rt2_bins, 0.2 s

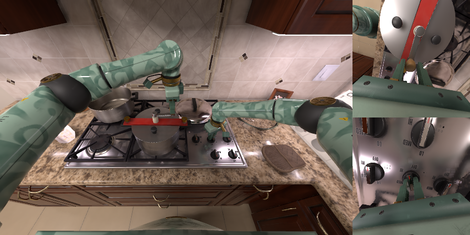R 514 -203 35, 0 0 -100, -45 89 0, 13. L 504 20 262, 0 0 -100, 99 13 0, 31. Base. Head 0 45. Camera 111 1 596, 71 0 -71, 0 -100 0

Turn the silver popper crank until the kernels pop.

0 128 128 128 128 128 170 255 138 131 128 128 127 160 183 128 128 128 128 128
